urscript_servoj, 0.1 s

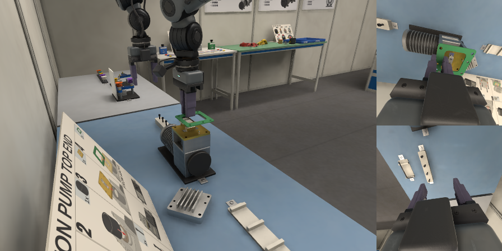R joints 91 65 -123 130 -64 -20 81, 301 -305 222, 0 0 -100, 93 -37 0, 68. L joints 78 3 -110 92 -70 -13 -23, 366 -33 181, 0 0 -100, 37 93 0, 17. Torso joints 655. Base. Camera 854 408 434, -67 -61 -42, -66 75 -3
servoj([1.5840, 1.1426, -2.1482, 2.2603, -1.1101, -0.3431, 1.4163]) # right
rq_move(71) # right
servoj([1.3585, 0.0522, -1.9128, 1.6100, -1.2229, -0.2245, -0.3988]) # left
rq_move(209) # left
set_torso([0.655])
set_base([0.000, 0.000, 0.0000])

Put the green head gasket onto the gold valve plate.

servoj([1.3563, 0.0484, -1.9147, 1.5940, -1.2185, -0.2213, -0.4103]) # left
rq_move(254) # left
set_base([0.000, 0.000, -0.0003])
